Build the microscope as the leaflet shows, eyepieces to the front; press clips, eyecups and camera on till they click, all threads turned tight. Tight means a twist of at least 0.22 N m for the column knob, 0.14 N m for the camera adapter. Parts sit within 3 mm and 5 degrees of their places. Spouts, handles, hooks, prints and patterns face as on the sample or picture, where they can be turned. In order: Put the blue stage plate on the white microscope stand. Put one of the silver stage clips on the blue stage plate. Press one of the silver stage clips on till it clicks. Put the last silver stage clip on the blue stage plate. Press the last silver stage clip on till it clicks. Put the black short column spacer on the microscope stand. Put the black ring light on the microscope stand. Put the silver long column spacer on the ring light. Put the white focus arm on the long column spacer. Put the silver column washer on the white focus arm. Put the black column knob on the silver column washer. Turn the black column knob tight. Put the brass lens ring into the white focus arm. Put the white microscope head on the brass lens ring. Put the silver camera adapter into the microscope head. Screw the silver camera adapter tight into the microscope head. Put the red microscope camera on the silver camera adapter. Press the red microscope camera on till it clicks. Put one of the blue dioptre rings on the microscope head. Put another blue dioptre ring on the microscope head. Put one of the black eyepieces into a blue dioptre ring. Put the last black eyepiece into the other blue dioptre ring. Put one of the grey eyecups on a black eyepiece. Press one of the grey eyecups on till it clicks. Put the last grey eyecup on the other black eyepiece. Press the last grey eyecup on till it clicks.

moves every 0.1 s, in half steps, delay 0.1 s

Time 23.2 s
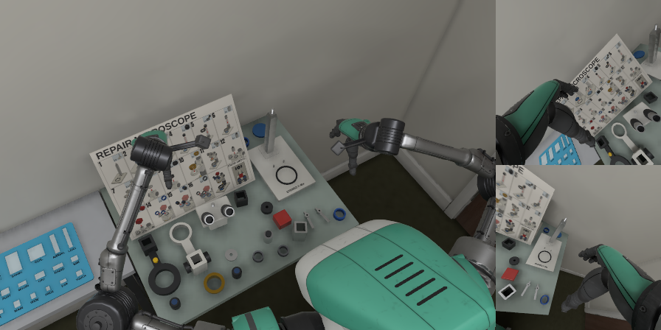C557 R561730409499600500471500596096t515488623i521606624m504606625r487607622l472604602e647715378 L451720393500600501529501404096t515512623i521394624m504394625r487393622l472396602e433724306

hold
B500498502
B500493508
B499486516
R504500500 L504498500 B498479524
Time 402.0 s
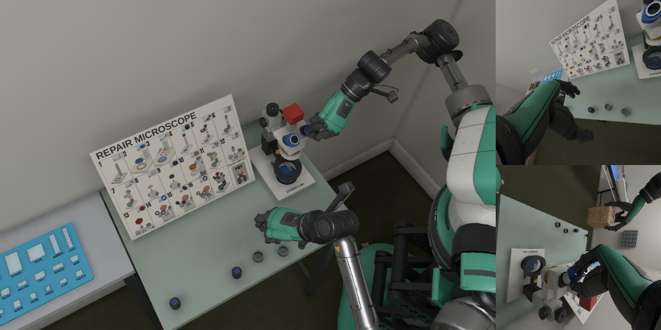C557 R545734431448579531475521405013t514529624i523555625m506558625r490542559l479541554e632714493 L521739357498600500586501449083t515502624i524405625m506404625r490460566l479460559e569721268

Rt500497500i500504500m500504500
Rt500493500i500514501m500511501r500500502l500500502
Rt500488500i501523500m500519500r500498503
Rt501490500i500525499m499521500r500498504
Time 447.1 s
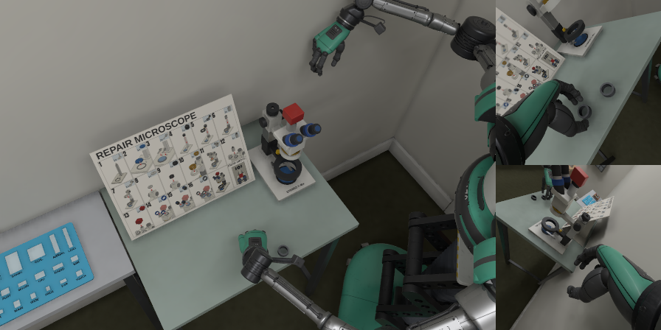C557 R561748501500600499417499444046t515516625i524577626m506577625r490540566l479539559e658712494 L509799368500600501503501400040t515481624i524426625m507426626r490460566l479461560e571739292

L500510500
L500504500
hold
hold
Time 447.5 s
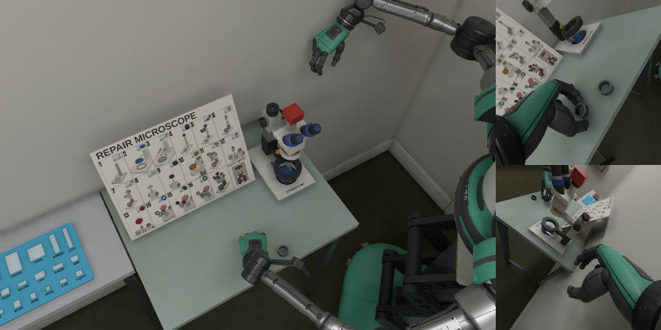C557 R561748501500600499417499444046t515516625i524577626m506577625r490540566l479539559e658712494 L509802368500600501503501400040t515481624i524426625m507426626r490460566l479461560e571739293

Lt500496500i500502500m500504500
Lt500494500i500505500m500506500
hold
Lt500495500i500505500m500506500
Lt500496500i500505500m500506500
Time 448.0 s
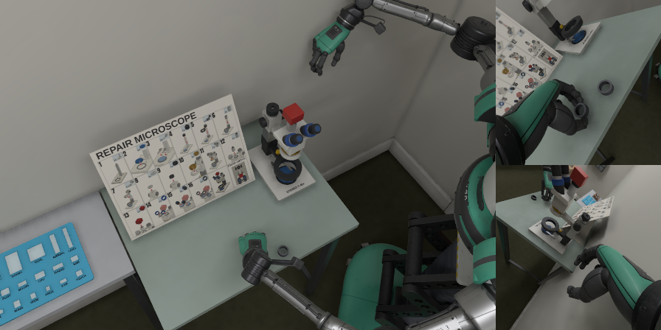C557 R561748501500600499417499444046t515516625i524577626m506577625r490540566l479539559e658712494 L509802369500600501503501400030t515476624i524430625m507431626r490460566l479461560e571739293

Lt500501500i500505500m500501500
Lt500501500i500505500
Lt500495499i499500500m500503499
Lt501492499i499500500m500504499r500499498l500500498
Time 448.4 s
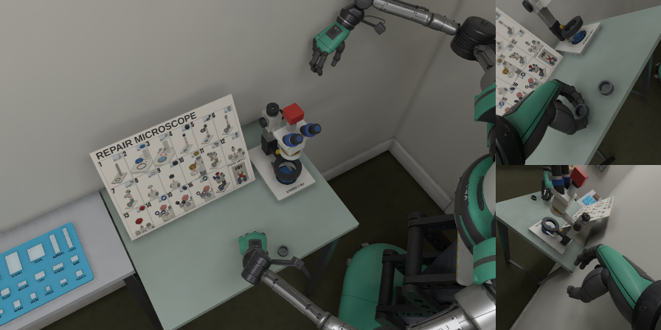C557 R561748501500600499417499444046t515516625i524577626m506577625r490540566l479539559e658712494 L509802369500600501503501400028t515477625i524435626m507433626r490460566l479461560e571739293

Lr500500497
Ll500500497
Li500502499r500500497
Lt500495499l500499498
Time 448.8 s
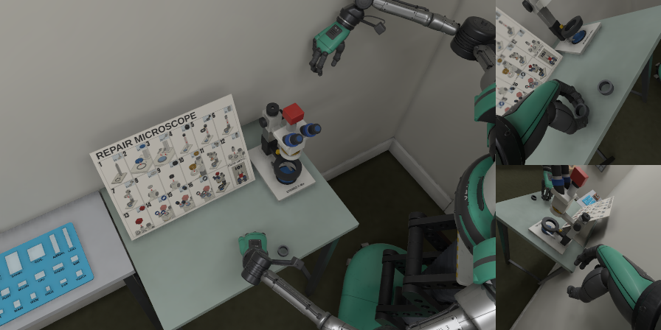C557 R561748501500600499417499444046t515516625i524577626m506577625r490540566l479539559e658712494 L509802368500600501503501400026t515474625i524433626m507433626r490460563l479461557e571739293

hold
L500496500
L500488500
L500476500
L502464504503500501500
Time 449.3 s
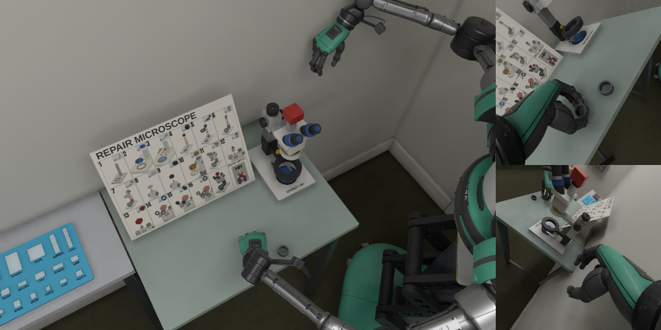C557 R561748501500600499417499444046t515516625i524577626m506577625r490540566l479539559e658712494 L509801368500600501503501400026t515475625i524433625m507434626r490459561l478460556e571739292

L509446514505498502500
L518432523509494505500
L525420534514492506500
L529412542519492507500
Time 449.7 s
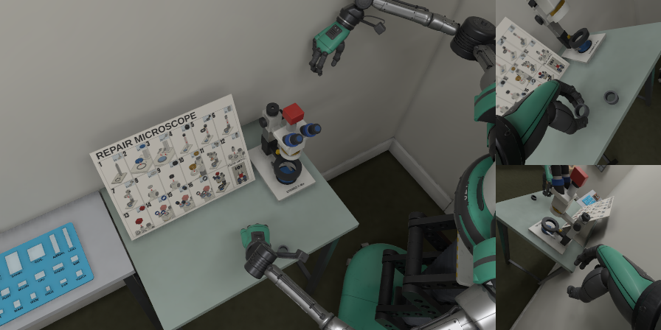C557 R561748501500600499417499444046t515516625i524577626m506577625r490540566l479539559e658712494 L511790371498600504505504400026t515475625i524433625m507434626r490459561l478460556e571736288

L531406545520490508500t500494499m499504499r500499499l501500499e506482471
L533406546520490508500e503480474
L531406547520490508500
L532408549520490508500l500500499
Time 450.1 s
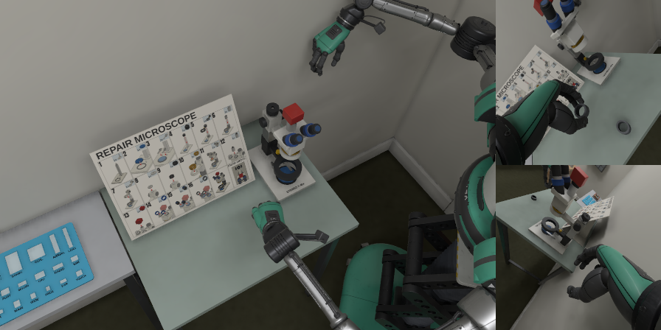C557 R561748501500600499417499444046t515516625i524577626m506577625r490540566l479539559e658712494 L517771381491598517511518402026t515474625i524433625m506434626r490459561l479460555e573733282

L535408550520490510500
L536410552520490510500
L538412555520490508500
L538414557520490508500
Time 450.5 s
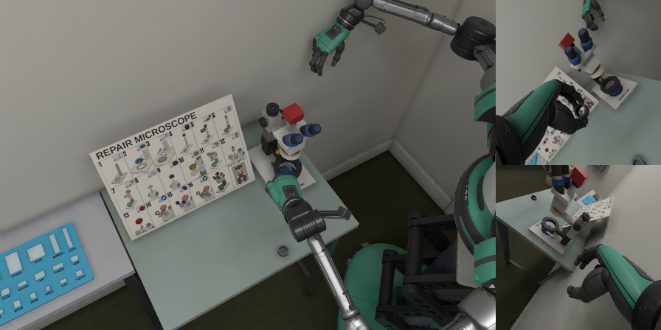C557 R561748501500600499417499444046t515516625i524577626m506577625r490540566l479539559e658712494 L523753391483594529516532406026t515474625i524433625m506434626r490459560l479460554e572731281

L539416559520490508500
L540420561520490508500
L538426557520492508500
L532436553518492509500
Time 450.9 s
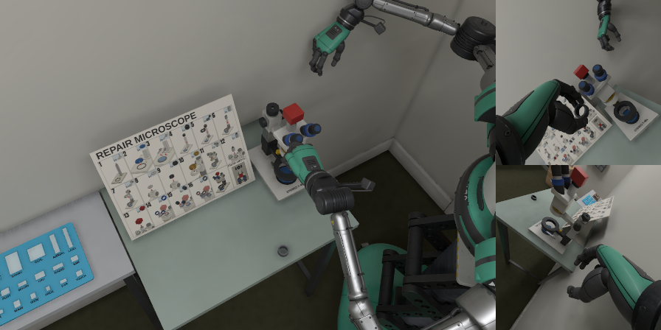C557 R561748501500600499417499444046t515516625i524577626m506577625r490540566l479539559e658712494 L532733405474587541521547414026t515474625i524433625m506434626r490459560l479460554e569731287

L518466547512494506500
L507496541508496503500
L499512525t499494499r500500499
L496510511
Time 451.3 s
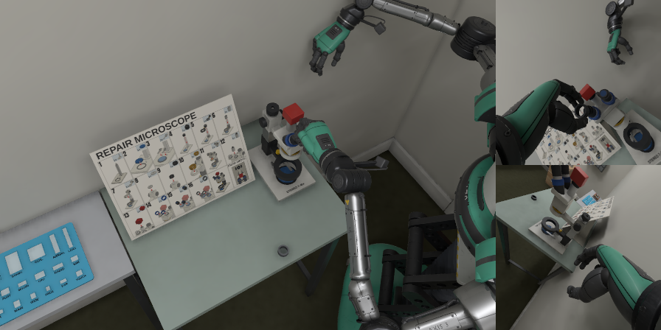C557 R562748501500600499417499444046t515516625i524577626m506577625r490540566l479539559e658712494 L537724415468582548522555420026t515474625i524433625m506434626r490459560l479460554e567734296

L496506502
L500502500501500502500
hold
hold
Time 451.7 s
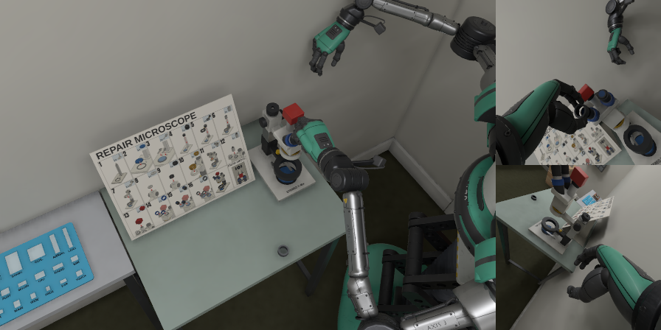C557 R561748501500600499417499444046t515516625i524577626m506577625r490540566l479539559e658712494 L536726417468581549522557421026t514474625i524433625m506434626r490459560l479460554e567735297

hold
L500500500
L499502503501498502500
L498504505
L498506505499498503500
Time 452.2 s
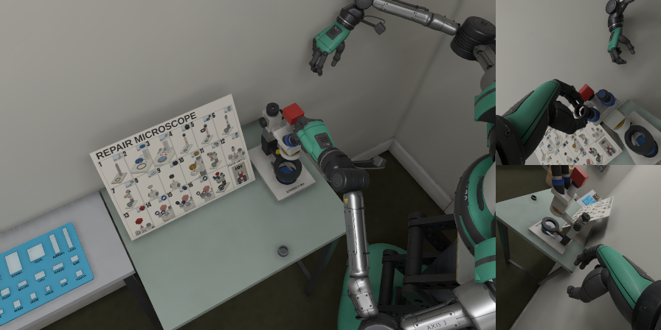C557 R561748501500600499417499444046t515516625i524577626m506577625r490540566l479539559e658712494 L536727418466580549522557421026t514474625i524433625m506434626r490459560l479460554e567735297

L498508505
L498508505
L497506504
L499504503
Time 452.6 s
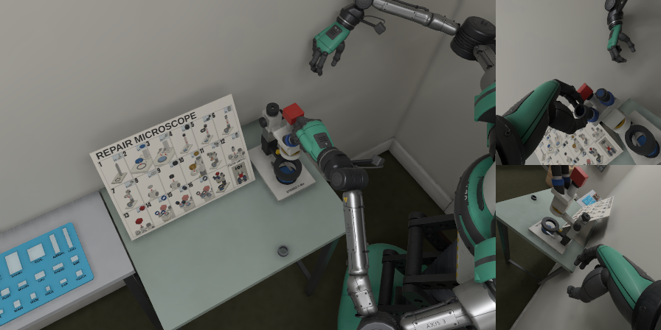C557 R561748501500600499417499444046t515516625i524577626m506577625r490540566l479539559e658712494 L535728419465580548522557421026t514474625i524434625m506434626r490459560l479460554e568736298

hold
L500500500
hold
hold
Lt501496499i500501500m500503499
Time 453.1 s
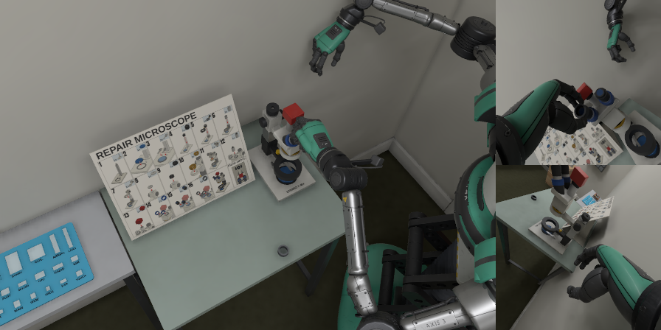C557 R561748501500600499417499444046t515516625i524577626m506577625r490540566l479539559e658712494 L535729419465580548522557421026t514474625i524434625m506434626r490459560l479460554e568736299

Lt500499500m500501500
Lt500501500i500499500m500499500
Lt500501500i500498500m500498500
Lt500502500i500497500m500498500
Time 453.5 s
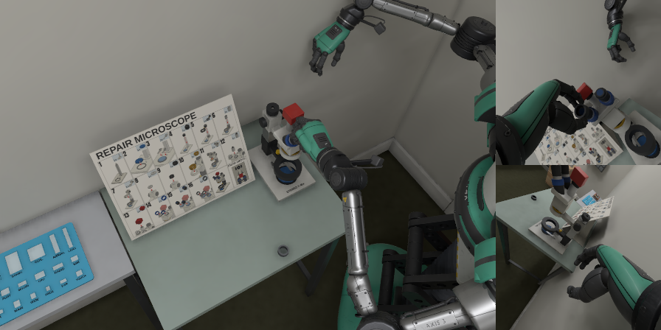C557 R561748501500600499417499444046t515516625i524577626m506577625r490540566l479539559e658712494 L535728419465580548522557421027t514475625i524433625m506433626r490459560l479460554e568736299

Lt500503500i500497500m500497500
Lt500505500i500494500m500494500r500500501l500500501
Li500496500m500495499r500500502l500500502
Lt501502499r499500503l500500503
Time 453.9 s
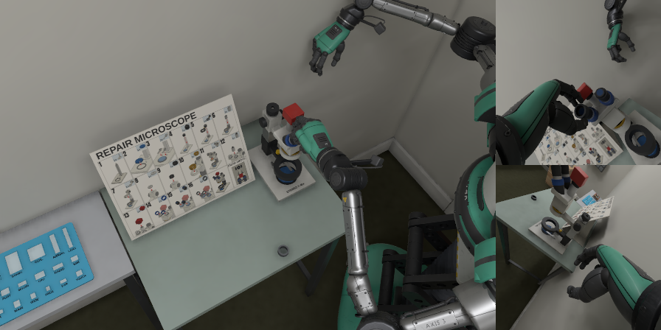C557 R561748501500600499417499444046t515516625i524577626m506577625r490540566l479539559e658712494 L535729419465580548522557421032t514478625i524430625m506430626r490459560l479460554e568736299

Lr499500503
L502498499r500500502
L505492496r500500502l500500502
L506484490r500500502
